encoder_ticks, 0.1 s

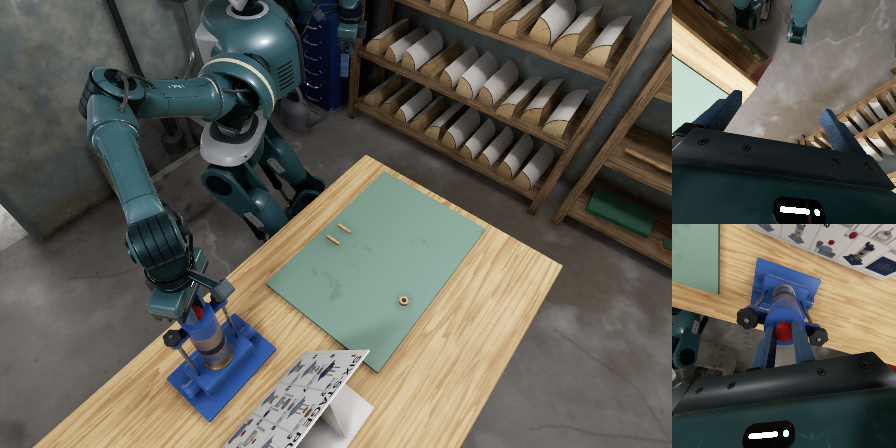R joints 35 131 -62 73 -54 83 -52, 125 -718 271, 0 0 -100, 1 -100 0, 23. L joints 110 36 -78 130 -62 97 -82, 271 98 273, 0 0 -100, 0 100 0, 110. Torso joints 388. Base. Camera 401 -994 937, -8 60 -79, 99 16 2
2450,3534,1339,2883,1435,2995,1462,23,3301,2454,1159,3532,1342,3147,1116,110,388,0,0,2048

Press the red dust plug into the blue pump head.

2454,3528,1329,2886,1433,2986,1462,0,3301,2451,1158,3530,1342,3147,1117,110,387,0,0,2048
